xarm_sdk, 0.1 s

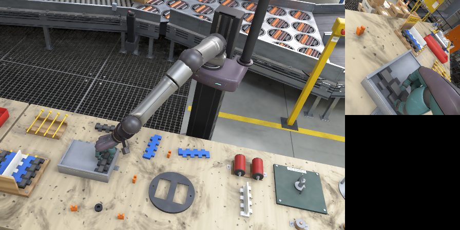R 733 -200 56, -6 -3 -100, 56 -83 -1, 11, tips 16 29 124, 16 64 125, 6 45 63, -10 43 56, -22 42 50. Base. Camera 1429 336 1163, -68 -25 -68, -44 89 11
arm.set_servo_cartesian([732.9, -199.6, 56.2, -179.4, 3.8, 34.3])
arm.set_gripper_position(97)
arm.move_thumb(15.5, 28.9, 124.1)
arm.move_index(15.7, 64.2, 125.1)
arm.move_middle(6.1, 45.5, 62.5)
arm.move_ring(-10.1, 43.1, 55.9)
arm.move_little(-22.1, 42.1, 50.5)
base.move(0.0, 0.0, 0.0)

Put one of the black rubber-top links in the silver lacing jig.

arm.set_servo_cartesian([733.1, -199.7, 59.4, -179.4, 3.8, 34.3])
arm.set_gripper_position(91)
arm.move_thumb(15.5, 27.9, 124.1)
arm.move_index(15.7, 65.2, 125.1)
arm.move_middle(6.1, 44.7, 63.2)
arm.move_ring(-10.2, 43.2, 55.8)
arm.move_little(-21.7, 42.2, 50.3)
base.move(-0.1, -0.2, 0.0)
